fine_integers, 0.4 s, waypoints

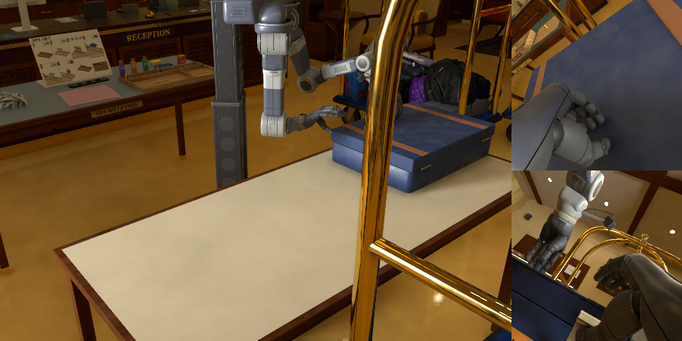R 316 15 131, 89 -32 -32, 30 -11 95, 71, tips 15 3 124, 21 89 126, 4 89 125, -13 90 122, -28 92 108. L 506 51 147, 0 0 -100, -87 49 0, 20, tips 15 -29 124, 21 -64 125, 4 -65 125, -12 -64 122, -28 -67 109. Base. Camera 238 -1960 866, -12 89 -43, 99 12 -2
31629,1480,13074,16249,11358,8179,7104,1497,333,12430,2078,8945,12562,414,8927,12548,-1250,9036,12161,-2761,9174,10834,50554,5064,14682,-15909,27075,-26,2005,1502,-2935,12399,2112,-6419,12493,417,-6462,12518,-1204,-6444,12195,-2790,-6700,10929,0,0,0

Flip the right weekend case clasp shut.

32237,1002,13560,16279,11447,8171,6982,1456,488,12428,2080,8939,12565,407,8932,12549,-1254,9016,12162,-2794,9187,10876,50554,5025,13653,-15954,27122,-16,1079,1607,-3751,12202,2113,-6084,12390,418,-6264,12418,-1206,-6439,12198,-2777,-6729,10926,-8,6,-1
